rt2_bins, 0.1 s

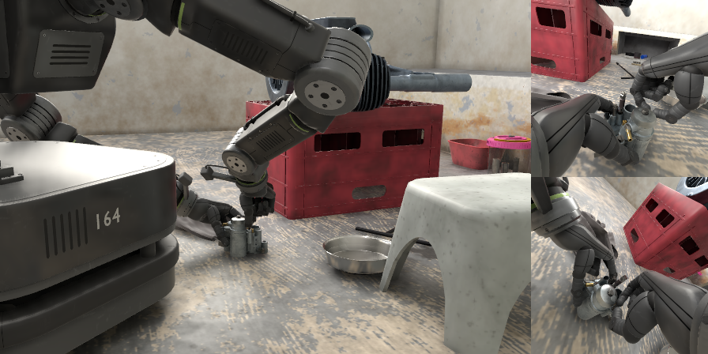R 426 -192 64, 0 0 -100, 96 30 0, 0, tips 14 30 90, 16 45 91, 6 37 56, -9 35 50, -18 35 45. L 433 -150 34, -13 -74 -66, -98 19 -1, 62, tips 12 -4 106, 20 -78 107, 5 -81 107, -9 -36 47, -18 -35 43. Camera -521 -758 409, 85 48 -21, 49 -87 0

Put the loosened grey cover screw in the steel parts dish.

0 128 128 129 128 128 128 255 128 128 128 128 128 128 128 128 128 128 128 128 128 128 128 128 128 128 128 128 128 106 128 128 128 128 128 128 128 128 128 128 128 128 128 128 128
